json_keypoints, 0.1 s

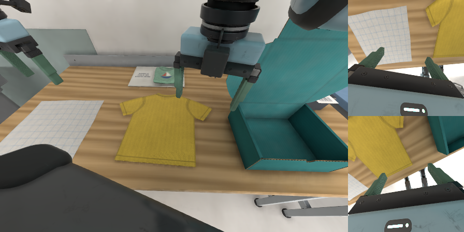R 431 30 224, 0 0 -100, 0 -100 0, 110. L 373 472 221, 1 -2 -100, -1 -100 2, 110. Base. Head 20 50. Camera 218 26 401, 61 22 -77, 34 -94 0
{"right": {"points": [431.1, 29.8, 344.4, 431.1, 94.8, 224.4, 431.1, -35.2, 224.4]}, "left": {"points": [371.1, 473.9, 340.8, 372.4, 407.0, 221.9, 373.4, 537.0, 219.8]}, "base": [0.0, 0.0, 0.000], "head": [0.348, 0.871]}

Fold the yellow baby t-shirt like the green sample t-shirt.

{"right": {"points": [431.0, 29.9, 344.4, 431.1, 94.9, 224.4, 431.1, -35.1, 224.4]}, "left": {"points": [371.6, 482.9, 330.4, 374.7, 412.9, 213.3, 377.3, 542.8, 207.9]}}
